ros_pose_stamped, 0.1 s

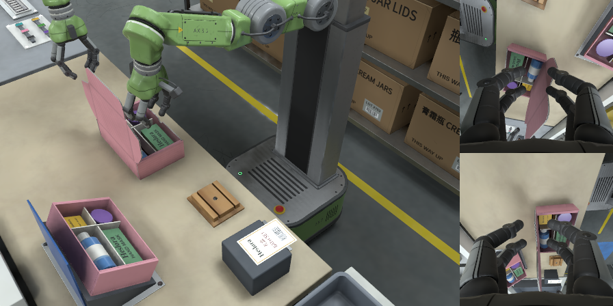R 696 -153 218, 1 20 -98, -100 5 0, 37, tips 19 -27 146, 18 25 146, -18 26 147, -18 -26 146. L 656 148 236, 1 -18 -98, 96 29 -4, 34, tips 18 25 146, 18 -25 147, -18 -25 146, -18 25 146. Base. Camera 1044 967 977, -43 -56 -70, -79 61 0
right_pose: {position: {x: 0.6965, y: -0.1528, z: 0.2178}, orientation: {x: -0.684, y: 0.722, z: 0.069, w: 0.074}}
right_gripper: {position: 0.0368}
right_thumb: {thumb_x: 0.0187, thumb_y: -0.0274, thumb_z: 0.1464}
right_index: {index_x: 0.0184, index_y: 0.0254, index_z: 0.1464}
right_middle: {middle_x: -0.0184, middle_y: 0.0256, middle_z: 0.1465}
right_ring: {ring_x: -0.0184, ring_y: -0.0255, ring_z: 0.1464}
left_pose: {position: {x: 0.6562, y: 0.1480, z: 0.2364}, orientation: {x: 0.591, y: 0.802, z: -0.067, w: 0.057}}
left_gripper: {position: 0.0336}
left_thumb: {thumb_x: 0.0184, thumb_y: 0.0249, thumb_z: 0.1465}
left_index: {index_x: 0.0184, index_y: -0.0247, index_z: 0.1467}
left_middle: {middle_x: -0.0184, middle_y: -0.0254, middle_z: 0.1463}
left_ring: {ring_x: -0.0184, ring_y: 0.0253, ring_z: 0.1463}
base: {forward: 0.0000, left: 0.0000, turn_left: 0.000}

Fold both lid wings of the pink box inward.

right_pose: {position: {x: 0.7017, y: -0.1483, z: 0.2211}, orientation: {x: -0.703, y: 0.704, z: 0.073, w: 0.071}}
right_gripper: {position: 0.0367}
right_thumb: {thumb_x: 0.0187, thumb_y: -0.0272, thumb_z: 0.1465}
right_index: {index_x: 0.0184, index_y: 0.0243, index_z: 0.1464}
right_middle: {middle_x: -0.0184, middle_y: 0.0244, middle_z: 0.1465}
right_ring: {ring_x: -0.0184, ring_y: -0.0243, ring_z: 0.1463}
left_pose: {position: {x: 0.6821, y: 0.1550, z: 0.2437}, orientation: {x: 0.667, y: 0.739, z: -0.073, w: 0.067}}
left_gripper: {position: 0.0335}
left_thumb: {thumb_x: 0.0184, thumb_y: 0.0242, thumb_z: 0.1465}
left_index: {index_x: 0.0184, index_y: -0.0240, index_z: 0.1467}
left_middle: {middle_x: -0.0184, middle_y: -0.0255, middle_z: 0.1462}
left_ring: {ring_x: -0.0184, ring_y: 0.0255, ring_z: 0.1462}
base: {forward: 0.0001, left: 0.0000, turn_left: 0.000}
